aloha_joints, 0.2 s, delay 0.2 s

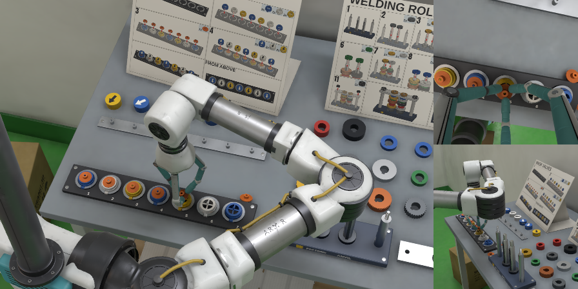R joints 91 37 -84 122 -91 95 5, 379 -60 52, 1 0 -100, -18 -98 0, 15, tips 0 -14 198, 11 6 198, -14 8 198. Torso joints 291. Base. Camera -313 -524 1468, 49 26 -83, 41 -91 -4
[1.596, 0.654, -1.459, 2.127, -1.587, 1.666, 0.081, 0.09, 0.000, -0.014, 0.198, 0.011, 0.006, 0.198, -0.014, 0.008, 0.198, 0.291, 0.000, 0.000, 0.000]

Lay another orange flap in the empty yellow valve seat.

[1.578, 0.656, -1.472, 2.133, -1.617, 1.652, 0.084, 0.00, 0.000, -0.010, 0.197, 0.004, 0.003, 0.196, -0.009, 0.005, 0.197, 0.291, 0.000, 0.000, 0.000]
